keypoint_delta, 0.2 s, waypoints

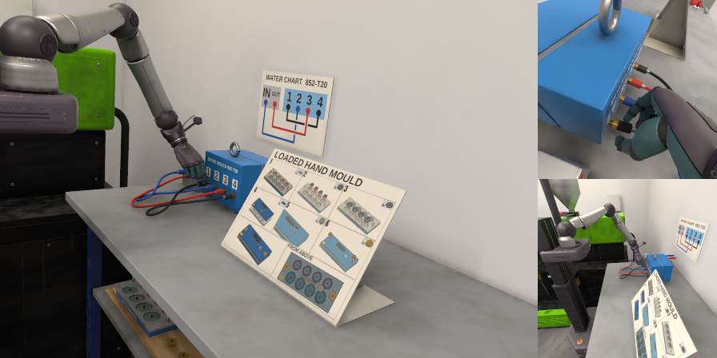R -201 389 1453, 25 92 29, 62 8 -78, 13, tips 15 27 124, 15 67 125, 6 44 74, -10 40 66, -22 39 59. Base. Camera 464, 3 24 97, 99 -11 0

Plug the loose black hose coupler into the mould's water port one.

R493511485504500496496499506t500505500i500496500m500500500r500500500l500500500 B500500500
